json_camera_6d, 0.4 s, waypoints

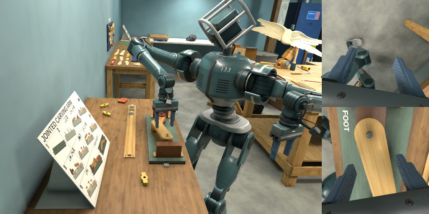R 17 83 1152, -4 95 32, -94 8 -34, 64. L 440 173 901, -6 92 38, -90 11 -41, 60. Base. Camera 631, 6 -92 -38
{"right": {"position": [0.017, 0.083, 1.152], "rotation": [0.352, 0.309, -0.884, -0.935, 0.078, -0.345], "gripper": 0.064}, "left": {"position": [0.440, 0.173, 0.901], "rotation": [0.424, 0.367, -0.828, -0.904, 0.109, -0.414], "gripper": 0.060}, "base": [0.000, 0.000, 0.000]}

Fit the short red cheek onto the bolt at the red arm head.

{"right": {"position": [0.019, 0.059, 1.144], "rotation": [0.347, 0.363, -0.865, -0.936, 0.077, -0.343], "gripper": 0.064}, "left": {"position": [0.440, 0.174, 0.901], "rotation": [0.424, 0.367, -0.828, -0.904, 0.109, -0.414], "gripper": 0.060}, "base": [0.000, 0.000, 0.000]}
